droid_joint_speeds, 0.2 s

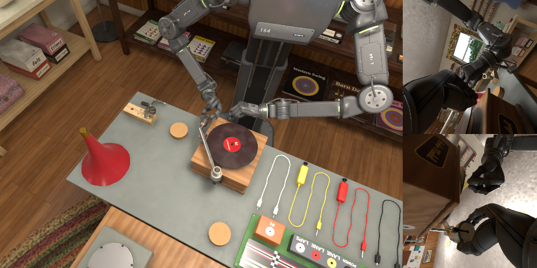R joints -15 50 -53 103 -123 -67 81, 354 -218 166, 96 -29 4, 23 82 52, 42, tips 14 12 104, 20 66 105, 5 66 106, -9 36 47, -18 35 43. L joints 54 26 -113 104 -91 -17 119, 317 -124 142, 29 -64 -71, 19 77 -61, 0, tips 12 -34 104, 20 -39 105, 5 -41 105, -8 -35 51, -18 -34 46. Torso joints 849. Base. Camera 934 -159 989, -52 -7 -85, -18 98 3

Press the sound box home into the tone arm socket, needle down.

[0.02, 0.09, 0.02, 0.00, -0.02, 0.10, -0.10, 0.68, 0.007, 0.051, -0.035, 0.000, -0.030, -0.010, 0.002, -0.030, -0.010, 0.000, 0.000, 0.000, 0.000, 0.000, 0.000, -0.04, -0.28, -0.10, -0.39, -0.30, -0.14, 0.38, 1.00, 0.000, 0.000, 0.000, 0.000, 0.000, 0.000, 0.000, 0.000, 0.000, 0.000, 0.000, 0.000, 0.000, 0.000, 0.000, 0.000, 0.000, 0.000, 0.00]
